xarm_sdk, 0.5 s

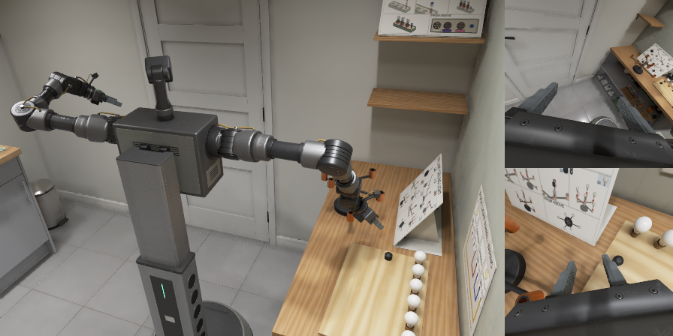R 274 -785 138, 35 -53 -77, -78 -63 7, 48. L 389 507 519, 59 -59 -56, -64 -76 13, 110. Base. Camera -1117 -815 1186, 80 33 -50, 35 -94 -5
right.set_servo_cartesian([273.9, -784.6, 137.9, 174.5, -39.1, -47.6])
right.set_gripper_position(373)
left.set_servo_cartesian([388.8, 507.2, 519.0, 166.7, -55.2, -29.2])
left.set_gripper_position(850)
base.move(0.0, 0.0, 0.0)

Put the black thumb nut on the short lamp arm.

right.set_servo_cartesian([210.3, -831.8, 96.2, 179.6, -41.5, -58.2])
right.set_gripper_position(369)
left.set_servo_cartesian([389.3, 507.6, 518.7, 166.7, -55.2, -29.1])
